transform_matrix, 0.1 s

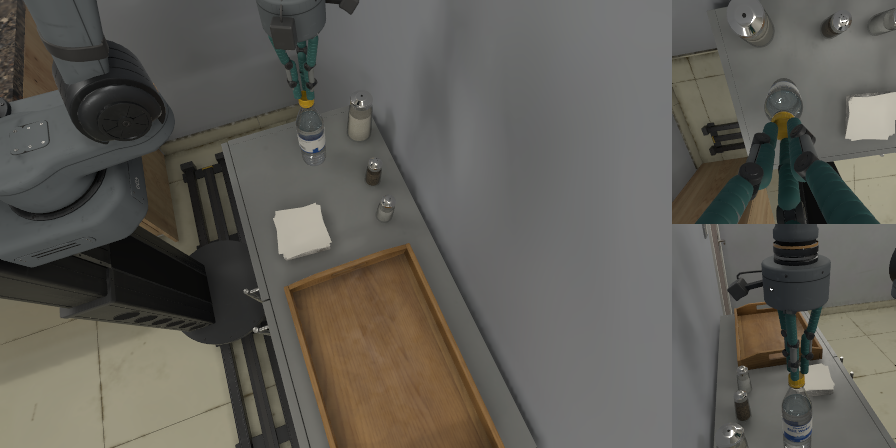R 492 78 231, 0 0 -100, 55 -84 0, 14. Camera 401 -392 703, 11 36 -93, 94 -33 -2
matrix: 0.838 0.546 0.002 0.492 0.546 -0.838 -0.002 0.078 0.000 0.003 -1.000 0.231; gripper: 0.014

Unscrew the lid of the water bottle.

matrix: 0.838 0.546 0.004 0.492 0.546 -0.838 -0.002 0.078 0.003 0.004 -1.000 0.223
